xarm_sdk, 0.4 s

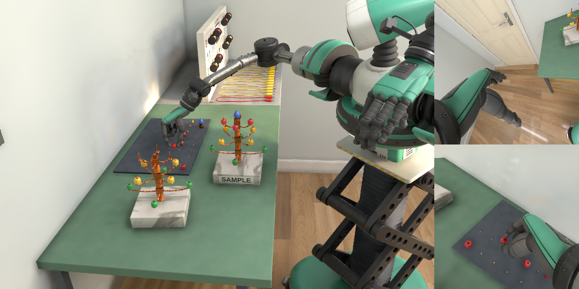R 526 -465 884, 14 23 -96, 87 -49 1, 4, tips 16 32 124, 16 60 125, 7 44 70, -10 40 62, -21 40 56. L 400 269 1187, 0 0 -100, -100 0 0, 96, tips 15 12 123, 21 -106 124, 4 -106 125, -13 -107 122, -28 -104 102. Base. Camera 996 698 1537, -43 -77 -47, -86 51 -6
right.set_servo_cartesian([526.2, -465.3, 884.0, 179.6, -15.5, 60.5])
right.set_gripper_position(37)
right.move_thumb(15.6, 32.4, 124.2)
right.move_index(15.8, 59.6, 125.4)
right.move_middle(6.7, 43.5, 69.9)
right.move_ring(-9.7, 40.4, 61.7)
right.move_little(-20.8, 39.8, 55.8)
left.set_servo_cartesian([400.2, 268.5, 1187.3, -180.0, 0.1, -89.9])
left.set_gripper_position(850)
left.move_thumb(15.1, 12.0, 123.1)
left.move_index(21.1, -105.7, 124.2)
left.move_middle(4.0, -106.2, 125.3)
left.move_ring(-12.5, -106.9, 121.5)
left.move_little(-28.1, -104.4, 102.2)
base.move(0.0, 0.0, 0.0)

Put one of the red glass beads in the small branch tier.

right.set_servo_cartesian([575.8, -408.1, 938.7, 179.8, -15.0, 60.5])
right.set_gripper_position(0)
right.move_thumb(16.2, 44.0, 121.2)
right.move_index(17.4, 49.3, 121.9)
right.move_middle(6.8, 43.6, 65.5)
right.move_ring(-9.6, 40.9, 57.4)
right.move_little(-20.8, 40.0, 53.3)
left.set_servo_cartesian([400.7, 268.7, 1187.0, -180.0, 0.1, -90.0])
